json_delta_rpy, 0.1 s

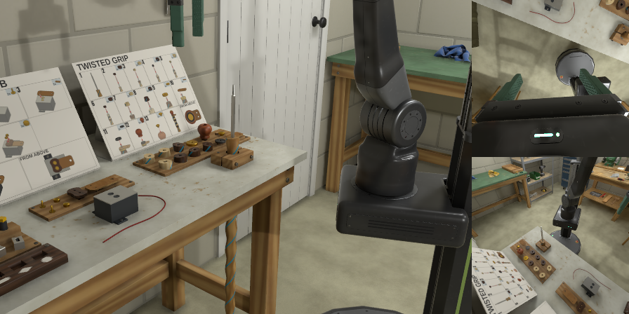R 480 313 430, -1 0 -100, -1 -100 0, 110. Base. Camera 169 1306 600, 20 -91 -37, -98 -22 2

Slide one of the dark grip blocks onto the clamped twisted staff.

{"arm": {"position": {"x": 6.4, "y": -20.3, "z": -8.1}, "rotation": {"roll": -0.1, "pitch": 0.9, "yaw": -1.0}}}
